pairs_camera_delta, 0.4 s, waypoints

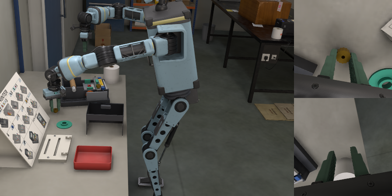R -408 -321 2323, -7 89 44, 0 -44 90, 30. L -505 60 1939, -7 90 43, -84 18 -51, 25. Base. Camera 959, 7 -90 -44

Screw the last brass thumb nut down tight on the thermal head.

R: position x=+0 y=+0 z=+0 | L: position x=+2 y=-24 z=-11 rotation rx=+0.1 ry=+0.0 rz=+0.0 grip=-25 | base forward=+0 left=+0 turn_left=+0.0
